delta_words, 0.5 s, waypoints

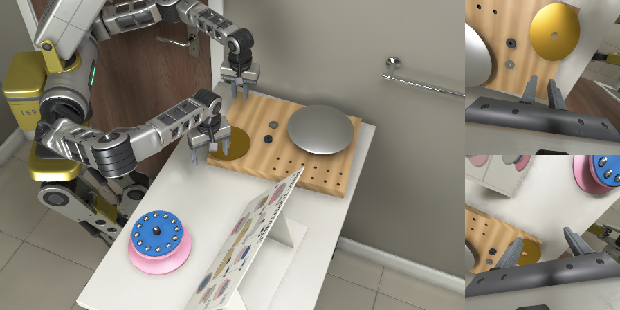R -70 1134 934, 0 100 0, -92 0 -40, 82. L 17 1135 1179, 0 100 0, -96 0 27, 22. Base. Camera 1307, -1 77 64, 100 1 0

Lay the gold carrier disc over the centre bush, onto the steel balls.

R left 1 near 2 tipaway 0 open 1 L near 2 tipaway 0 close 1 B500500536
